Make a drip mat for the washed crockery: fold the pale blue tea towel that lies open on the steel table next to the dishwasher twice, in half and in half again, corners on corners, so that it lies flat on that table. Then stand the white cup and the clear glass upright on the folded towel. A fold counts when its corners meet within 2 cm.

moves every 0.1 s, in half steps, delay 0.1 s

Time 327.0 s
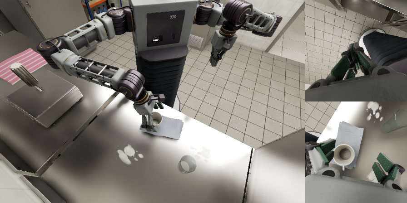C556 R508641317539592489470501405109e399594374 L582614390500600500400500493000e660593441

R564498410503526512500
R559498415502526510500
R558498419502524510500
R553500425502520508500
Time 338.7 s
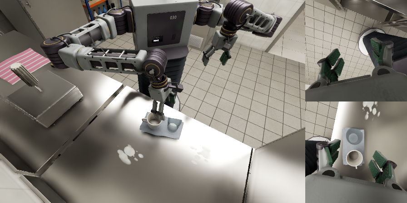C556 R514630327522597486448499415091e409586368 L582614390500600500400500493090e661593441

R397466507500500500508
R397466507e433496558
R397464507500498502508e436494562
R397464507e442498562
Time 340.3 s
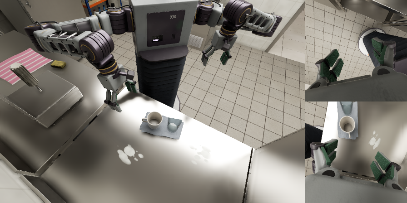C556 R474617329522597487448500414100e381586394 L582614390500600500400500493091e661593441

hold
hold
hold
hold
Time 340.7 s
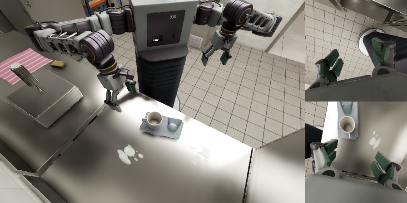C556 R474617329522597487448500414100e381586394 L582614390500600500400500493091e661593441

done
